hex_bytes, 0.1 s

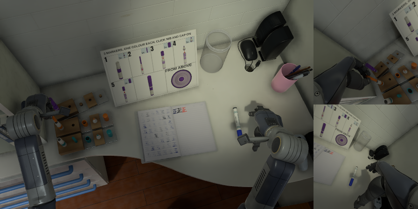R 328 926 300, 0 100 0, 7 0 100, 96, tips 15 -12 123, 21 106 124, 4 106 125, -13 107 122, -28 104 102. L -353 945 363, 0 100 0, 29 0 -96, 2, tips 15 -38 125, 24 -56 126, 7 -54 126, -10 -41 63, -21 -39 57. Base. Camera 1132, 1 92 39, 100 -1 0

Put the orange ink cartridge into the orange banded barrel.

800800800800800800000800800800800800800800800800800800800800800800800800800800800800FF3800800800800800800800800800800800800800800800800800800
